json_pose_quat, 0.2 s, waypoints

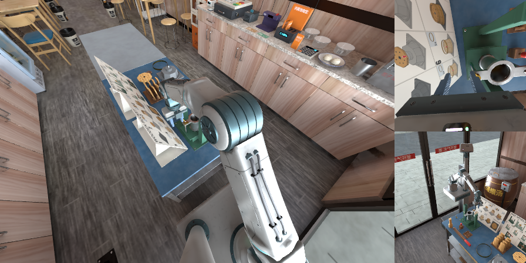R 106 613 949, -1 -2 -100, 100 0 -1, 46. Base. Head 56 59. Camera -38 207 1533, 29 43 -85, 83 -56 0
{"arm": {"position": [0.106, 0.613, 0.949], "rotation": [0.002, 0.709, 0.705, -0.010], "gripper": 0.046}, "base": [0.000, 0.000, 0.000], "head": [0.973, 1.024]}

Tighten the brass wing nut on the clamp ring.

{"arm": {"position": [0.108, 0.616, 0.955], "rotation": [0.000, 0.707, 0.708, -0.008]}, "head": [0.966, 1.022]}
